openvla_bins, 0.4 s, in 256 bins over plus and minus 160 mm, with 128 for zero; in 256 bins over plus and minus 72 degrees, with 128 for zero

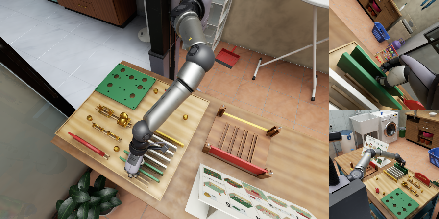R -102 235 648, 3 48 87, -49 77 -41, 15, tips 13 26 105, 20 53 106, 6 53 106, -9 34 55. Base. Camera 748, -3 -48 -88

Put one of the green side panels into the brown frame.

128 128 128 128 128 128 15 128 133 128 128 124 128 127 124 128 128 128 128 128 128 128
